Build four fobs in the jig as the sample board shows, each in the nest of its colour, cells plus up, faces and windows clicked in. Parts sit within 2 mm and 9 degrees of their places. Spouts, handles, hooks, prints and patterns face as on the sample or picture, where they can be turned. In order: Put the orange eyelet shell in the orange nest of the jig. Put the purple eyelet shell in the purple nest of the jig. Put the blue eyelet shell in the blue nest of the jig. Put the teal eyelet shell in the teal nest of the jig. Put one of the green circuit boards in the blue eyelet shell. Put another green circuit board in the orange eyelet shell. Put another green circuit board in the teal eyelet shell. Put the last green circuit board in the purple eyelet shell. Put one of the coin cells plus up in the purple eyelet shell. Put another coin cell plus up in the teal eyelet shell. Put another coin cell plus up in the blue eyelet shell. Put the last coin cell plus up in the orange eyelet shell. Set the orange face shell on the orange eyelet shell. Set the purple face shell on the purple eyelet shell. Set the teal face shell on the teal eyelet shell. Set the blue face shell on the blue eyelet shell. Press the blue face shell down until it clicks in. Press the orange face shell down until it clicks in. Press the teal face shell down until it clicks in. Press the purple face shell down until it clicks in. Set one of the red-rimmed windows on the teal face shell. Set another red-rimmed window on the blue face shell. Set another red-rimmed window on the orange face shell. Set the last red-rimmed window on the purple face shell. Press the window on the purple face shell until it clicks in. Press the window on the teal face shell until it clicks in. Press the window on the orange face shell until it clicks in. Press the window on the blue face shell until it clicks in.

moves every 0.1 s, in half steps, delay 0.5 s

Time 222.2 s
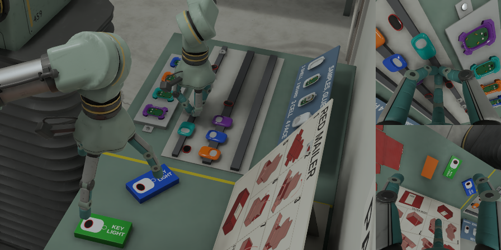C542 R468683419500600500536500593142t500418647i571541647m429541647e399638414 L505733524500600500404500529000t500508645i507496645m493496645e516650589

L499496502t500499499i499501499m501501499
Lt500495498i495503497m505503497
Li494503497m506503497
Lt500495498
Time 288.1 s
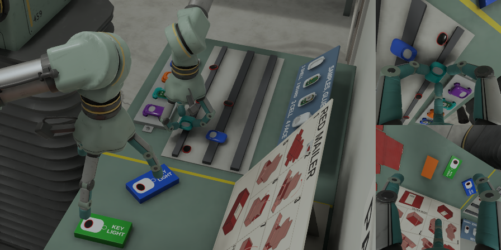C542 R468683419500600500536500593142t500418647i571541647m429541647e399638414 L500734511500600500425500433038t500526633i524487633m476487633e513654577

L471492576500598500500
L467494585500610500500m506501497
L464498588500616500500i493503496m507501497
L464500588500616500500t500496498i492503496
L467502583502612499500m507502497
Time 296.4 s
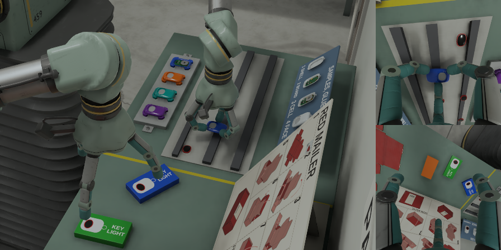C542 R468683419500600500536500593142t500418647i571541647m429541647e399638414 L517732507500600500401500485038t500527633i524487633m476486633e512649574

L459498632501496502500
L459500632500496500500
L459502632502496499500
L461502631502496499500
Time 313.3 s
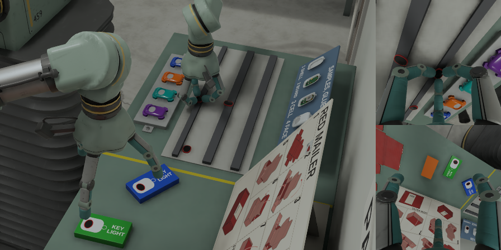C542 R468683419500600500536500593142t500418647i571541647m429541647e399638414 L509737537501600500428500431016t500517633i513493633m485492633e517653603

hold
L480488508501500502500
L454478514
L413478522
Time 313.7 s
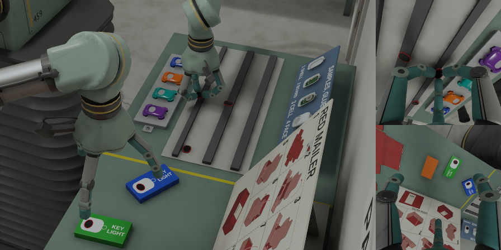C542 R468683419500600500536500593142t500418647i571541647m429541647e399638414 L509733537501600500428500431016t500517633i513493633m485492633e517651603

L382490530500502500500
L385506529
L411518523
L452520513500502500500
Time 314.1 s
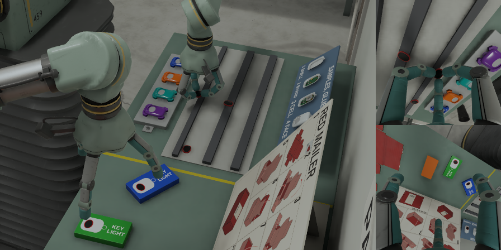C542 R468683419500600500536500593142t500418647i571541647m429541647e399638414 L506732538500600500428500431016t500517633i513493633m485492633e517650604

L477516507
L495512504
L497508503
L499506502
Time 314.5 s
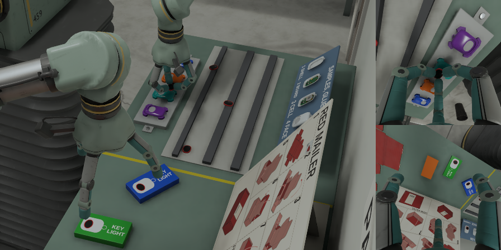C542 R467683419500600500536500593142t500418647i571541647m429541647e399638414 L488732542500600500427500432016t500517633i513493633m485492633e517651602

hold
hold
hold
Lt500497498i495502497m505503497
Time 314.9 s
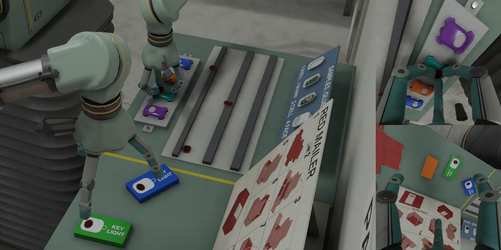C542 R468683419500600500536500593142t500418647i571541647m429541647e399638414 L485735543500600500426500432016t500517633i513493633m485492633e517653601

Lt500499499i498501499m502501499
Lt500501500i501500500m499500500
Lt500502500i502499500m498499500
Lt500504500i504498500m497498500
Lt500505500i507496500m495496500
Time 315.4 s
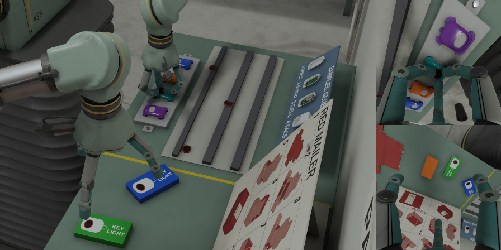C542 R468683419500600500536500593142t500418647i571541647m429541647e399638414 L485735543500600500426500432016t500517633i513493633m485492633e517654601

Lm496497500
hold
hold
hold
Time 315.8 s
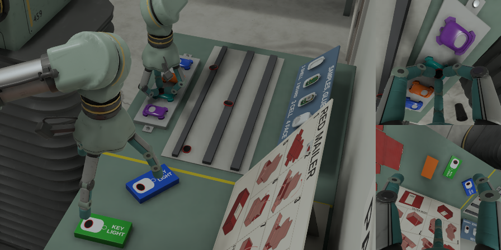C542 R468683419500600500536500593142t500418647i571541647m429541647e399638414 L485735543500600500426500432020t500520633i514492633m484492633e517654601

L499496502
L499492502
L502486501
L515480500498496501500
L534478496498490501500
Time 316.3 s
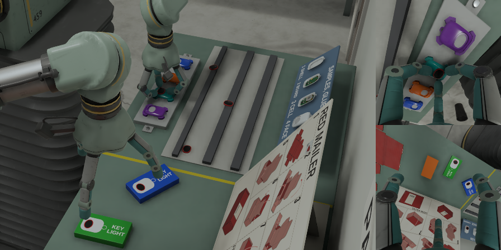C542 R468683419500600500536500593142t500418647i571541647m429541647e399638414 L485735543500600500426500432030t500523633i520489633m480489633e517654601

L566478490500480500500
L598482485500470500500
L623488479500464500500
L635492478500460500500
L635498478500462500500
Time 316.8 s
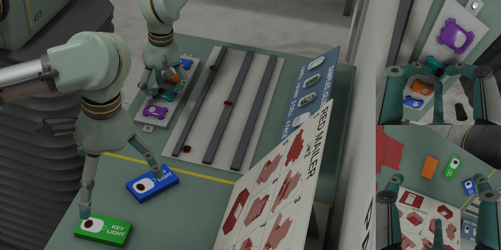C542 R468683419500600500536500593142t500418647i571541647m429541647e399638414 L487733542500600500427500431030t500523633i520489633m480489633e517652602

L623502479500464500500
L597510483499472498500
L568514490499480498500
L536510495
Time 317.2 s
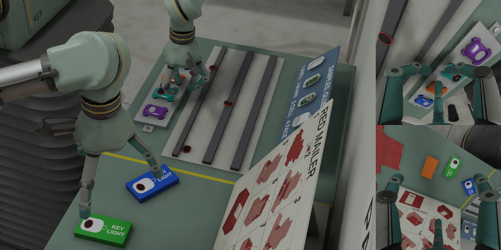C542 R468683419500600500536500593142t500418647i571541647m429541647e399638414 L504731539500600500440500420030t500523633i520489633m480489633e517651605

L515504500499494498500
hold
L499498502
hold
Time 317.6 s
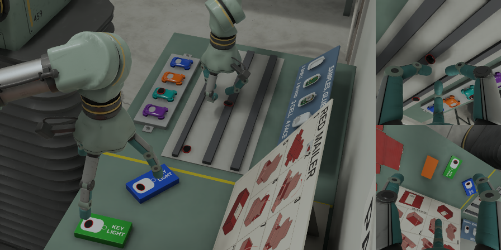C542 R468683419500600500536500593142t500418647i571541647m429541647e399638414 L524732535499600500458500409030t500523633i520489633m480489633e517653602

L499500502
L499506502500504500500
L499512502500506500500
L499516502
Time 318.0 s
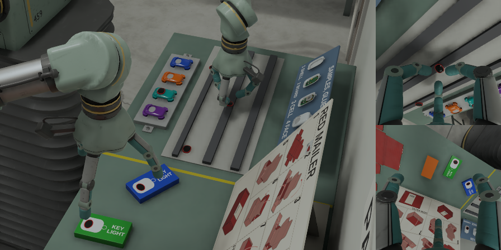C542 R468683419500600500536500593142t500418647i571541647m429541647e399638414 L528733535500600500461500408030t500523633i520489633m480489633e517653601

L499518502
L499516502
L499512502
hold
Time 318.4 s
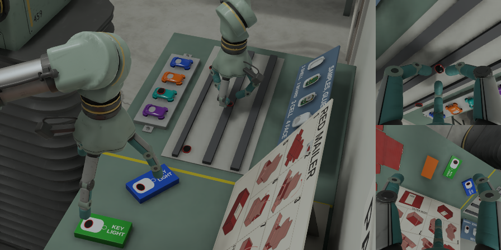C542 R468683419500600500536500593142t500418647i571541647m429541647e399638414 L528734535500600500460500408030t500523633i520489633m480489633e517654601

hold
hold
Lt500494500i496502500m504502500
Li495502500m505503500
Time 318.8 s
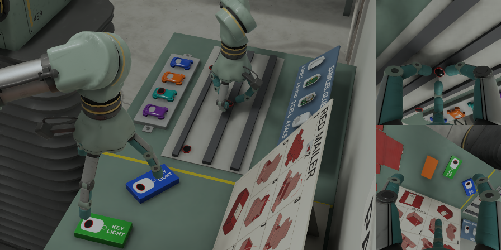C542 R468683419500600500536500593142t500418647i571541647m429541647e399638414 L528738535500600500459500409030t500523633i520489633m480489633e517656601

Lt500494500i495502500
Lt500496500i495503500m505503500
Lt500497500i495503500m505503500
Lt500496500i495503500m505503500
Lt500500499i498501498m502501498
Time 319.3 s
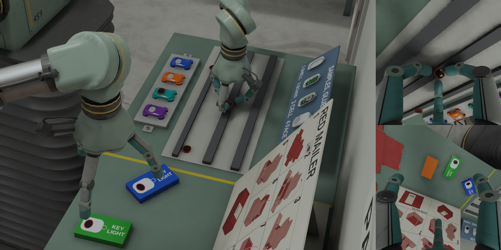C542 R468683419500600500536500593142t500418647i571541647m429541647e399638414 L528738535500600500459500409022t500518633i517490633m483491633e517656601

L499500502t500497497i495503496m505503496
Lt500496496i494504495m506504495
L499496502
L499492502m506503496
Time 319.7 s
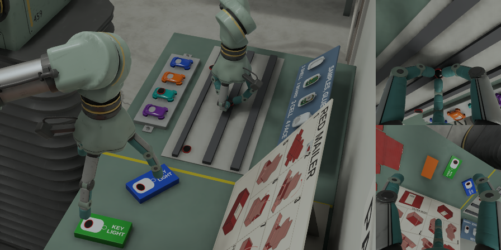C542 R468683419500600500536500593142t500418647i571541647m429541647e399638414 L528738535500600500459500409016t500516634i514492634m486492634e517656601

L499486502
L498480501
L498478501
L499476502
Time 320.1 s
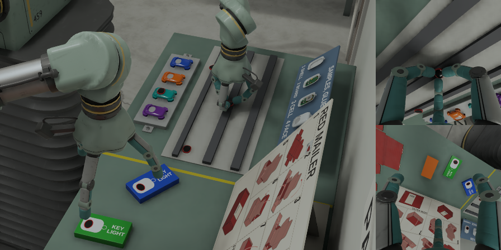C542 R468683419500600500536500593142t500418647i571541647m429541647e399638414 L528738535500600500459500409016t500517633i514492633m486492633e517656601

L499482502
hold
hold
hold
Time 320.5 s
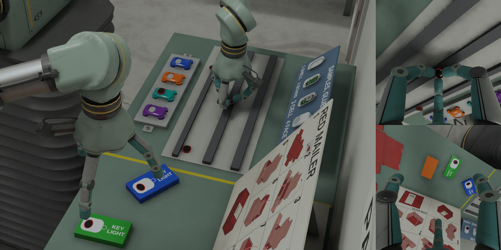C542 R468683419500600500536500593142t500418647i571541647m429541647e399638414 L528735535500600500459500409016t500517633i514492633m486492633e517655601

L490490514500512500500
L478484530498528499500
L461482556498552499500
L442484578500574500500
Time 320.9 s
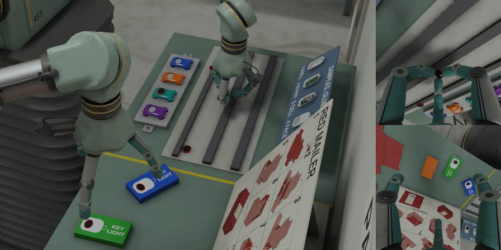C542 R468683419500600500536500593142t500418647i571541647m429541647e399638414 L528733535500600500459500409016t500517633i514492633m486492633e517653601

L429490597500592500500
L419494606500604500500
L417498611500610500500i495504496m505504495
L417498611502610501500
L419502606502606501500
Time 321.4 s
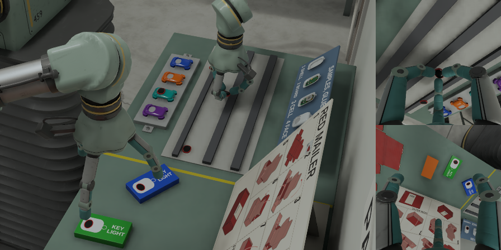C542 R468683419500600500536500593142t500418647i571541647m429541647e399638414 L523731540501600499442500419016t500517633i514492633m486492633e517650610

L425506598502596501500
L442512576500576500500
L458516555500552500500
L477516528500530500500
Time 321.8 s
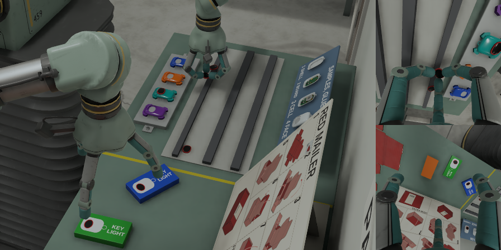C542 R468683419500600500536500593142t500418647i571541647m429541647e399638414 L510731558501600499405500468016t500517633i514492633m486492633e513645626

L490514514
L497512503
L499510502
hold
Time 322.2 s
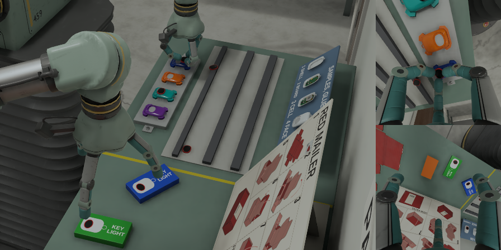C542 R468683419500600500536500593142t500418647i571541647m429541647e399638414 L498732574501600499402501521016t500517633i514492633m486492633e509644638

hold
hold
Lt500498498i498502498m502502498
Lt500501500i499500500m501500500
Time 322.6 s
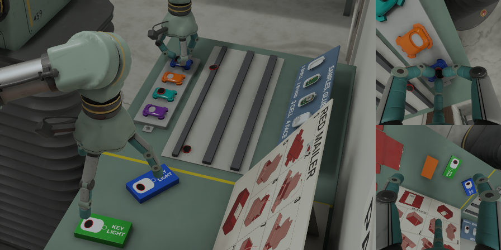C542 R468683419500600500536500593142t500418647i571541647m429541647e399638414 L496735576500600500405501530016t500517633i514492633m486492633e509645638

Lt500502500i501499500m499499500
Lt500503500i503498500m497498500
Lt500504500i504498500m496498500
Lt500505500i506497500m495497500
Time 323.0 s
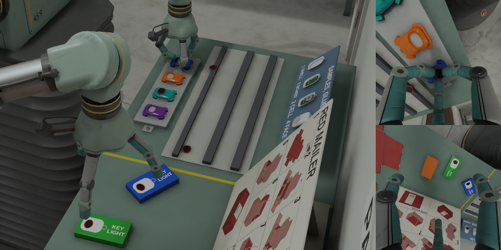C542 R468683419500600500536500593142t500418647i571541647m429541647e399638414 L496736576500600500405501530016t500517633i514492633m486492632e509645638

Li505497500
Li504497500
Li501499500
hold
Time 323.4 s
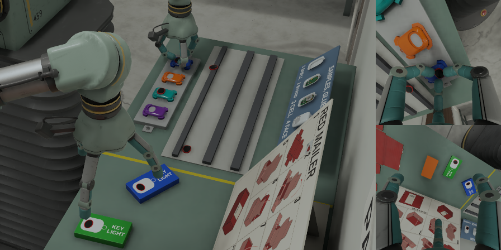C542 R468683419500600500536500593142t500418647i571541647m429541647e399638414 L496736577500600500405501530021t500520633i516491633m484491632e509645638

L498496501
L498490501
L508482500500496500500
L526474496500488500500
L560474492500476500500
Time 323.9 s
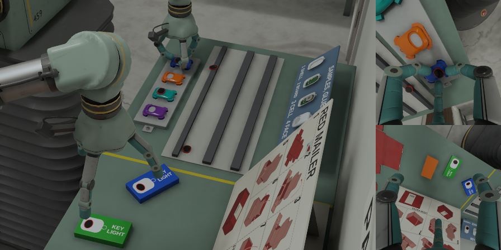C542 R468683419500600500536500593142t500418647i571541647m429541647e399638414 L496736576500600500405501530030t500524633i520488633m480489632e509645638

L600480486500460500500
L614494484500456500500
L598508485500462500500
L562514491500476500500
hold
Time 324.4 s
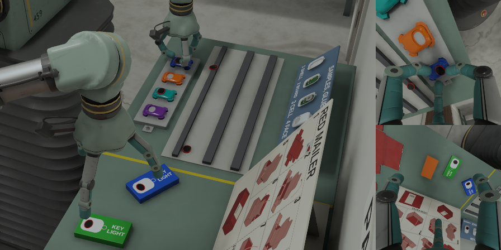C542 R468683419500600500536500593142t500418647i571541647m429541647e399638414 L499733576500600500404500526030t500524633i520488632m480489632e509643639

L509502501
hold
hold
hold
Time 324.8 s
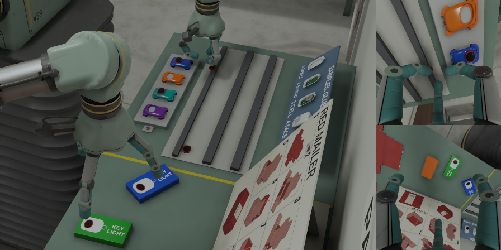C542 R468683419500600500536500593142t500418647i571541647m429541647e399638414 L517732573500600500400500503030t500524633i520488632m480489632e510644637

L498506501500496500500
L498512501500492500500
L498518501
L499518502
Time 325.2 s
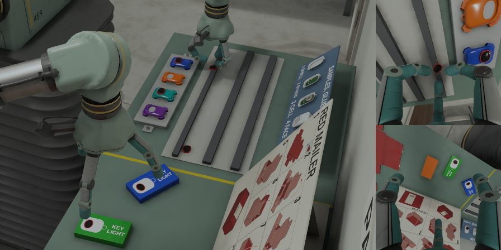C542 R468683419500600500536500593142t500418647i571541647m429541647e399638414 L519733573500600500400500500030t500524633i520488632m480489632e510645636

L499516502
L498512501
L498506501
hold
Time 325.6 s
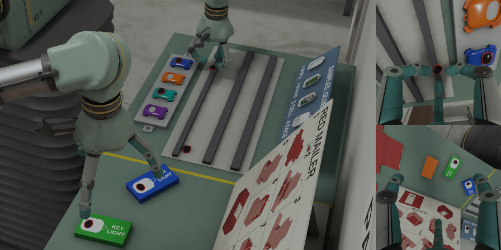C542 R468683419500600500536500593142t500418647i571541647m429541647e399638414 L519735573500600500400500497030t500524633i520488632m480489632e510646636

hold
Lt500495500i497502500m504502500
Lt500494500i496503500
Li496503500m504502500
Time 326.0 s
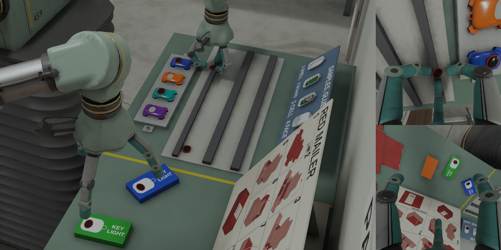C542 R468683419500600500536500593142t500418647i571541647m429541647e399638414 L519738573500600500400500497030t500524633i520488632m480489632e511648635

Lt500496500i496502500m504502500
Lt500497500i496502500m504502500
Lt500497500i496502500m504503500
Lt500499500i498501500m504503500
Lt500499498i498501498m502501498
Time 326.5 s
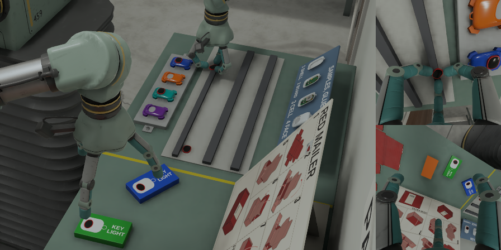C542 R468683419500600500536500593142t500418647i571541647m429541647e399638414 L519738573500600500400500497020t500518633i516491633m484491633e511648635

Lt500497497i495503496m505502496
Lt500496497i494504496
hold
L499496502t500497499i496503498m503501498
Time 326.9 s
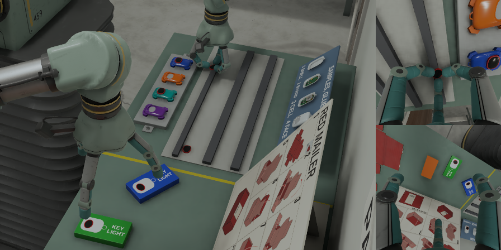C542 R468683419500600500536500593142t500418647i571541647m429541647e399638414 L519738573500600500400500497016t500516633i514492633m486493634e511648636

L499492502
L499486502t500497498
L498480501i496503497
L498478501
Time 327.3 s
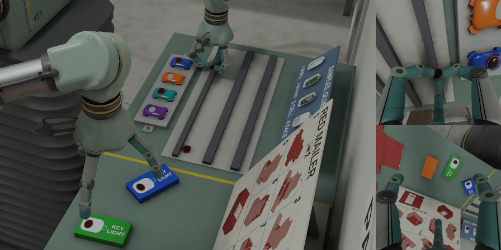C542 R468683419500600500536500593142t500418647i571541647m429541647e399638414 L519738573500600500400500497016t500517633i515492633m487493633e511648636

L498476501
hold
hold
hold
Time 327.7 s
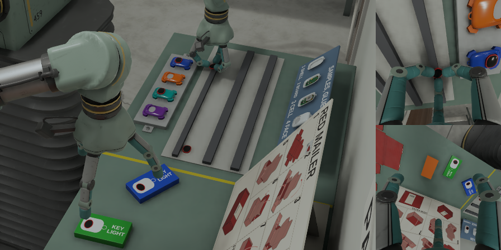C542 R468683419500600500536500593142t500418647i571541647m429541647e399638414 L519736573500600500400500497016t500517633i515491633m487493633e510647636

hold
L484488495500488500500
L464480486500474500500
L431478471500452500500
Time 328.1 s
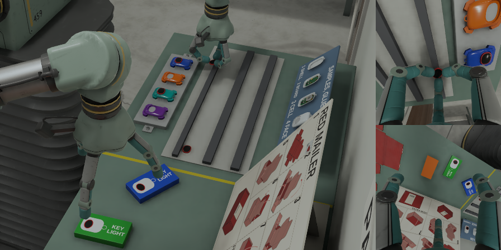C542 R468683419500600500536500593142t500418647i571541647m429541647e399638414 L519734573500600500400500497016t500517633i515491633m487493633e510645636

L402484459500434500500
L383494452500422500500
L382500450498418501500i496504496m504501497
L404510458498432501500i495505496m505502497
L431518471498450501500t500496498
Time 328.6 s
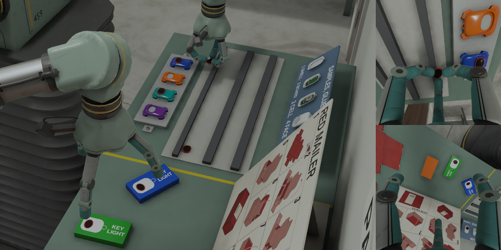C542 R468683419500600500536500593142t500418647i571541647m429541647e399638414 L514731570500600500401500483016t500517633i515491633m487493633e510645635

L462518484500472500500
L482516495t500497498i495504497m504501498
L494512500i496504497m503501498
L499508502
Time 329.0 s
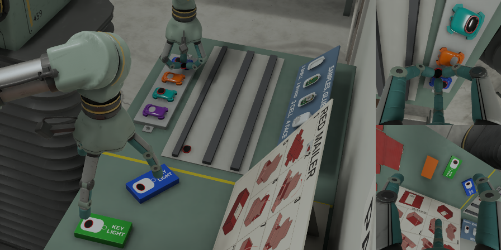C542 R468683419500600500536500593142t500418647i571541647m429541647e399638414 L495731562500600500419500442016t500517633i515492633m487493632e514649626

hold
L499502502
L499500502
hold
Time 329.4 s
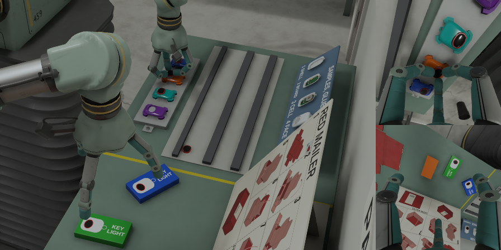C542 R468683419500600500536500593142t500418647i571541647m429541647e399638414 L490735560500600500426500432016t500517633i515492633m487493632e515653621

hold
Lt500498499i497503498m502500499
Lt500499500i499501500m501500500
Lt500501500i501500500m499500500
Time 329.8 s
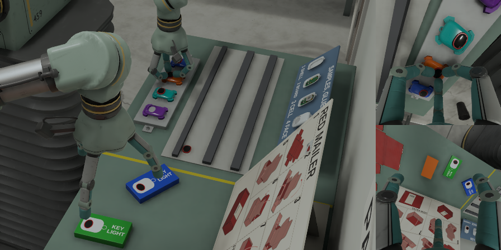C542 R468683419500600500536500593142t500418647i571541647m429541647e399638414 L490735560500600500426500432016t500517633i515492633m487493632e515654621

Lt500502500i502499500m498499500
Lt500504500i503498500m496498500
Lt500504500i503497500m495497500
hold
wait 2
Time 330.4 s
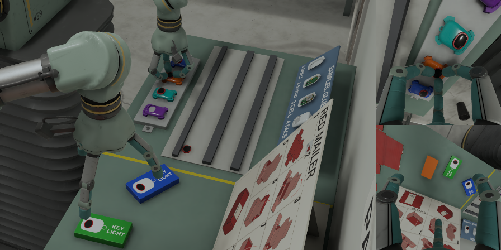C542 R468683419500600500536500593142t500418647i571541647m429541647e399638414 L490735560500600500426500432018t500518633i515492633m486493632e515654621

L499494502
L499488502
L499476502
L499468502
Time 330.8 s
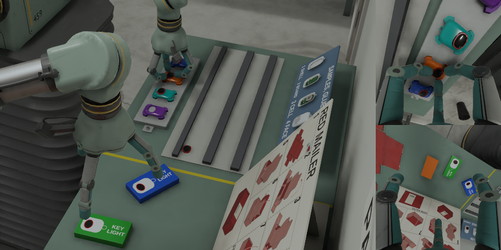C542 R468683419500600500536500593142t500418647i571541647m429541647e399638414 L490735560500600500426500432026t500521633i518489633m482490632e515654621

L499468502
L499476502
L499486502
hold
hold
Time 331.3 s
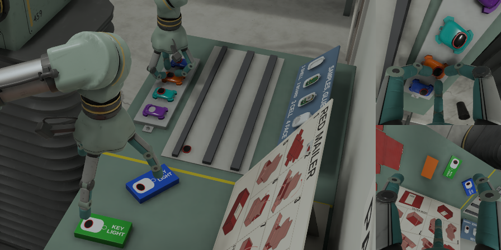C542 R468683419500600500536500593142t500418647i571541647m429541647e399638414 L490732560500600500426500432027t500522633i518489633m481490632e515652622

hold
Li501500500
Lt500507506i507497506m494496506
Lt500521513i522487515m478487515
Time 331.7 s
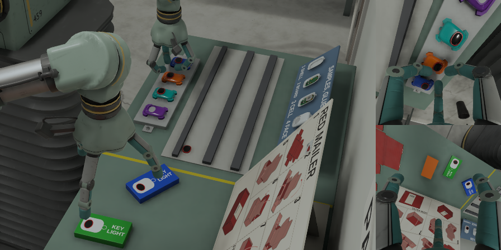C542 R468683419500600500536500593142t500418647i571541647m429541647e399638414 L490730560500600500426500432027t500522633i518489633m481490632e515650622

Lt500545515i537479515m462478516
Lt500549508i543475507m456475508
Lt500534501i529483500m470483500
Lt500519497i518490497m483490497
hold
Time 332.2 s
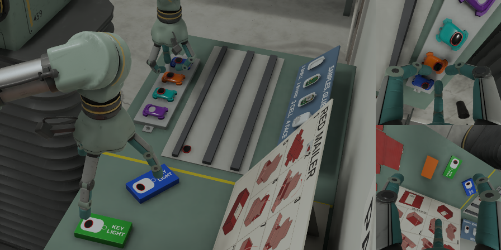C542 R468683419500600500536500593142t500418647i571541647m429541647e399638414 L490729560500600500426500432043t500529640i526485640m475485640e515650622

hold
hold
Lt500495500i497501499m501501499
Lt500487503i489506503m510506503
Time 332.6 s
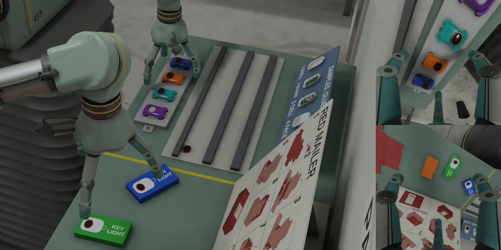C542 R468683419500600500536500593142t500418647i571541647m429541647e399638414 L490729560500600500426500432139t500578648i567461648m433461648e515650622

Lt500469507i479512506m521512506
Lt500469506i479512505m521512505
Lt500469503i479512503m521512503
Lt500480500i479512501m521512501
